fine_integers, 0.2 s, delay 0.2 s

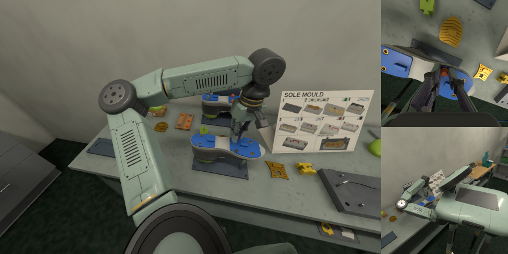R 509 -254 991, 0 0 -100, 1 -100 0, 17. Base. Head -12 45. Camera 236 -17 1350, 69 -15 -71, -21 -98 0
50946,-25359,99061,-31406,-148,8,1730,0,0,0,-2079,7845

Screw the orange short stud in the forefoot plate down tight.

50921,-25421,99052,-28467,13264,-3,28,1,6,1,-2105,7839
